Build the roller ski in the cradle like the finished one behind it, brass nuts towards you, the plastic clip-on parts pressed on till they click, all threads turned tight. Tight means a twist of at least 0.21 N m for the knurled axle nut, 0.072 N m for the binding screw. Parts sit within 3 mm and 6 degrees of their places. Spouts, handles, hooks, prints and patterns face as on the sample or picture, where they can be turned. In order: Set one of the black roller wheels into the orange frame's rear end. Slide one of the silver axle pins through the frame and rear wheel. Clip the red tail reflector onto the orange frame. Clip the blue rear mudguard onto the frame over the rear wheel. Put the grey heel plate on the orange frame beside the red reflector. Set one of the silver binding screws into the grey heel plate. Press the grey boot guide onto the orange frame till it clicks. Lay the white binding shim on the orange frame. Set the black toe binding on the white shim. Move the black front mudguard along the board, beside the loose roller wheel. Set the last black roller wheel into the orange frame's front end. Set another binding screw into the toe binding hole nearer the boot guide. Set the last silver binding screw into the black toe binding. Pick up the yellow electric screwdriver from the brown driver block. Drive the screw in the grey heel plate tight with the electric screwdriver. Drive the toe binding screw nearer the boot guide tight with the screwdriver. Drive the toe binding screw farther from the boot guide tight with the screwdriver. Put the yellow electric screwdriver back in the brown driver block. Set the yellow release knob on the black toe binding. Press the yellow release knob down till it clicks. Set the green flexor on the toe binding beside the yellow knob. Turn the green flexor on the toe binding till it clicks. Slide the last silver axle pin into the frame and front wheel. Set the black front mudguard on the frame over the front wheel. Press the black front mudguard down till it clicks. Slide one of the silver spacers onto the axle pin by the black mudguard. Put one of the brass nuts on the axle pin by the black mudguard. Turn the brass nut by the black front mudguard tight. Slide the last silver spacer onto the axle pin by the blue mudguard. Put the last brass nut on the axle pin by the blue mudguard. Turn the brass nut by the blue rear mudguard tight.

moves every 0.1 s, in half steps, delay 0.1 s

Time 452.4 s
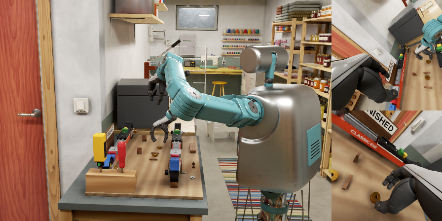C512 R495636701500600500408500540044t515518624i524576626m506577625e588587712 L490568629489598514558518421022t515479624i516427626m506457574e520554537

R501510498e499496502
R501520496e499494502
R501526498
R499530497500498500500
R500530500
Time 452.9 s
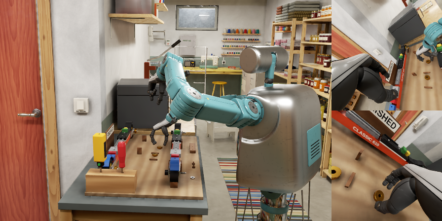C512 R495641701500600500408500539044t515518624i524576626m506577625e588587712 L490568629489598514558518421022t515479624i516427626m506457574e520554537

R500522500
R500512500
R500506500
hold
hold
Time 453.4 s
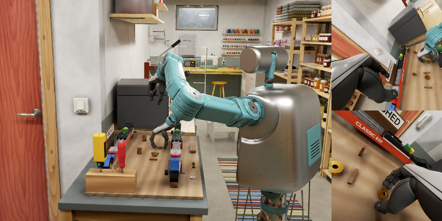C512 R495645700500600500408500539044t515518624i524576626m506577625e588590711 L490568629489598514558518421022t515479624i516427626m506457574e520554537

Rt500503500i500497500m500498500
Rt500505500i500494500m500495500
Rt500505500
Rt500504500i500494500m500495500
Rt500504500i500494500m500495500
Rt500504500i500494500m500495500
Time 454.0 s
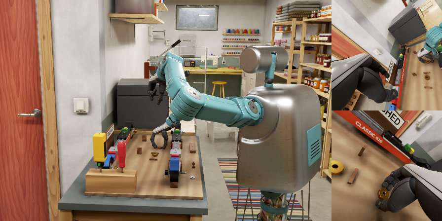C512 R495645701500600500408500539033t515523624i524570626m506571625e588590711 L490568629489598514558518421022t515479624i516427626m506457574e520554537

Rt500504500i500494500m500495500
Rt500505500i500494500m500495500
Rt500505500i500494500m500495500
Rt499500500i500499500m500495500
Rt500504499i500497499m500499500
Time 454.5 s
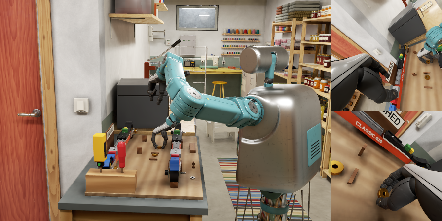C512 R495645701500600500408500539022t515526625i524563626m506565626e588590711 L490568629489598514558518421022t515479624i516427626m506457574e520554537

Rt501509497i499495498m500498498
Rt501514496i499494498m500497498
Ri499494498m500496498
Ri499493498m500495498
hold
